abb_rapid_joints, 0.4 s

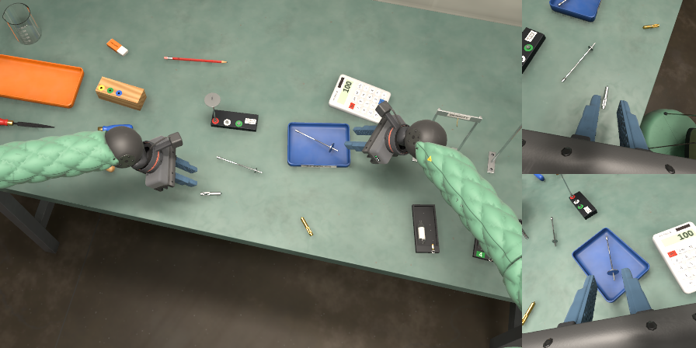R joints -34 123 27 104 -26 41 -59, 791 -364 125, 32 64 -70, 89 -45 -1, 34. L joints 124 43 -117 119 125 -40 156, 665 15 120, 6 -61 -79, -99 -10 0, 24. Torso joints 474. Camera 105 -196 1497, 39 3 -92, 8 -100 0
T_ROB_R: MoveAbsJ [-34.5,122.9,27.2,103.8,-26.3,40.6,-58.8], vmax, fine, tool0;
T_ROB_R: g_MoveTo 34.0;
T_ROB_L: MoveAbsJ [124.0,42.6,-117.0,119.1,125.0,-40.4,155.9], vmax, fine, tool0;
T_ROB_L: g_MoveTo 23.7;
Set_torso [473.5];

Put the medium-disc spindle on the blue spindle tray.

T_ROB_R: MoveAbsJ [-34.2,122.9,27.1,104.0,-26.4,40.7,-58.6], vmax, fine, tool0;
